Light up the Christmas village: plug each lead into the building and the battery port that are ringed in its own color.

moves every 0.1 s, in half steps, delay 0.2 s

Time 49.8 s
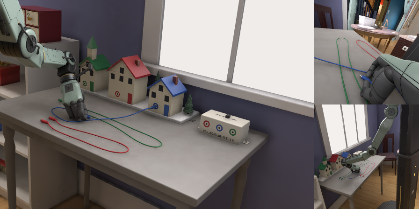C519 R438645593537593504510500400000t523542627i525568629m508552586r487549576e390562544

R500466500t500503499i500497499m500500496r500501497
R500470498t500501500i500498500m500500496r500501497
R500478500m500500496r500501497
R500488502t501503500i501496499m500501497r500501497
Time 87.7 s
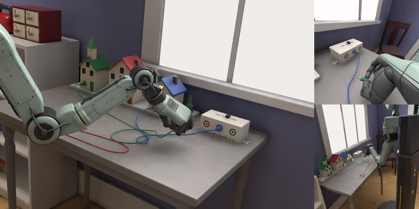C519 R533632549509590542593508464000t523541628i526566631m508554576r486552567e424618510

R592500452500526500500
R595502464500526500500
R592506491498524498500
R585508517500522498500
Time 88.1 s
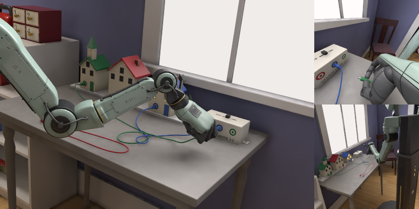C519 R553633538515590540584509447000t523541628i526566631m508554576r486552567e438609510

R567508537500516498500
R548508543500510498500
R529506541500506498500
R516504529
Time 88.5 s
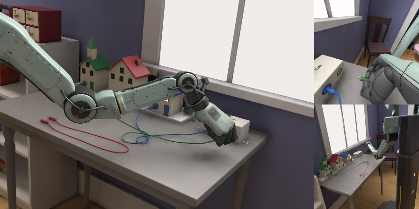C519 R569635543520590538577509437000t523541628i526566631m508554576r486552567e449598516

R508502519t502508497i500493496
R504502509t502505498i500495497m500500499
R503498504500500500500t501504498i500496498
Rm500499500r500500501
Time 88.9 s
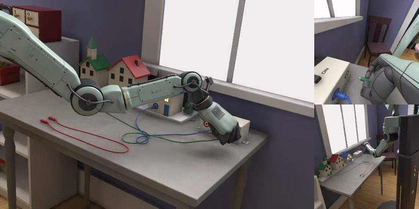C519 R571635547521590538577509436000t523541629i525566631m508554576r486552567e452596518

hold
Rm500500501
R500500502
R506500509500498500500
R511500516500496500500
